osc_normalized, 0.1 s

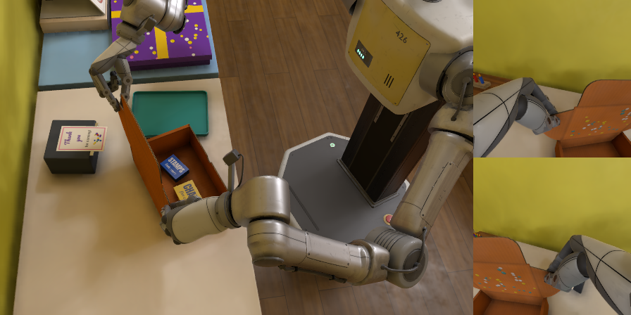R 756 -152 202, 10 63 -77, 99 -15 0, 0, tips 17 42 134, 19 55 136, 7 47 70, -11 45 62. L 756 147 202, 9 -64 -76, -99 -14 0, 0, tips 17 -42 134, 21 -55 136, 7 -47 72, -10 -44 63. Base. Camera 870 545 1016, -30 -46 -84, -88 47 5

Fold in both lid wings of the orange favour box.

[-0.013, 0.005, -0.001, 0.000, 0.001, -0.076, 1.00, 0.000, 0.000, 0.000, 0.000, 0.000, 0.000, 0.000, 0.000, 0.000, 0.000, 0.000, 0.000, -0.011, -0.004, -0.001, 0.000, 0.001, 0.077, 1.00, 0.000, 0.000, 0.000, 0.000, 0.000, 0.000, 0.000, 0.000, 0.000, 0.000, 0.000, 0.000, 0.000, 0.000, 0.000]
